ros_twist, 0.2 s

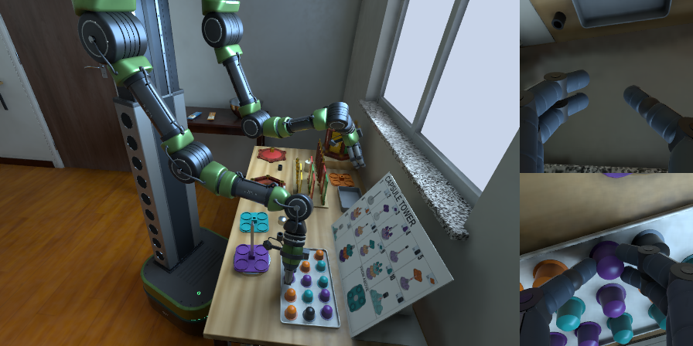R 618 -167 32, -5 13 -99, -31 94 13, 17, tips 0 -17 145, 12 17 147, -12 19 146. L 667 324 213, 49 9 -86, -17 99 0, 31, tips 0 24 146, 12 -23 147, -12 -23 147. Base. Camera 809 -675 722, -44 73 -53, 85 53 3

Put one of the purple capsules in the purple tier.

right_twist: {linear: {x: -0.044, y: -0.009, z: 0.078}, angular: {x: 0.00, y: 0.01, z: -0.09}}
right_gripper: {position: 0.003}
right_thumb: {thumb_x: 0.000, thumb_y: 0.000, thumb_z: 0.000}
right_index: {index_x: 0.000, index_y: 0.000, index_z: 0.000}
right_middle: {middle_x: 0.000, middle_y: 0.000, middle_z: 0.000}
left_twist: {linear: {x: 0.000, y: 0.000, z: 0.000}, angular: {x: 0.00, y: 0.00, z: 0.00}}
left_gripper: {position: 0.031}
left_thumb: {thumb_x: 0.000, thumb_y: 0.000, thumb_z: 0.000}
left_index: {index_x: 0.000, index_y: 0.000, index_z: 0.000}
left_middle: {middle_x: 0.000, middle_y: 0.000, middle_z: 0.000}
cmd_vel: {linear: {x: 0.000, y: 0.000}, angular: {z: 0.00}}
